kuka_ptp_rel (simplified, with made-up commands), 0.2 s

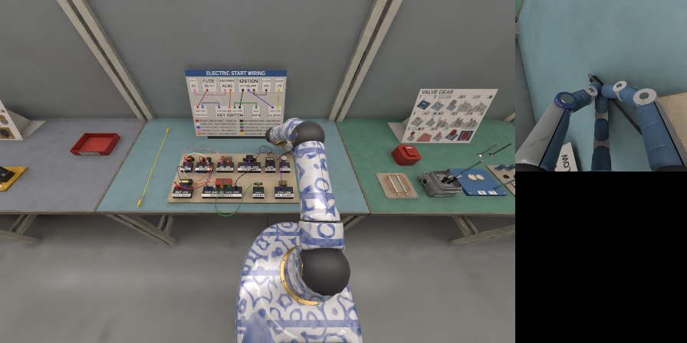R joints 1 68 16 72 -81 52 -58, 710 -70 18, 36 -59 -72, -37 62 -69, 0, tips 0 -7 150, 8 5 144, -7 5 144. Torso joints 577. Base. Head 0 55. Camera 10 151 771, 57 0 -82, 0 -100 0

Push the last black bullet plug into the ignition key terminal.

PTP_REL {A1 0.05, A2 -0.59, A3 0.06, A4 0.45, A5 0.15, A6 0.09, A7 -0.11}
GRIP(0.0)
SET_thumb({thumb_x 0.0, thumb_y -0.8, thumb_z -2.3})
